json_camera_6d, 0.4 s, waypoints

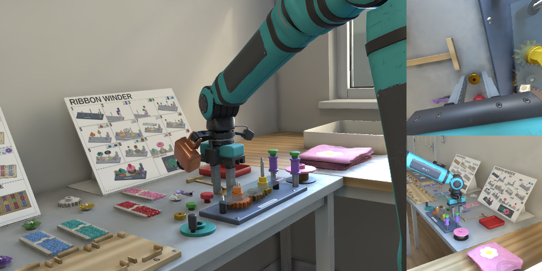R 52 139 1064, 6 99 14, 71 6 -71, 35. Camera 311, -6 -99 -15
{"arm": {"position": [0.052, 0.139, 1.064], "rotation": [0.706, -0.143, 0.694, 0.706, 0.062, -0.706], "gripper": 0.035}}

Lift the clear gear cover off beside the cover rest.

{"arm": {"position": [0.052, 0.117, 1.059], "rotation": [0.706, -0.143, 0.694, 0.706, 0.065, -0.705], "gripper": 0.035}}
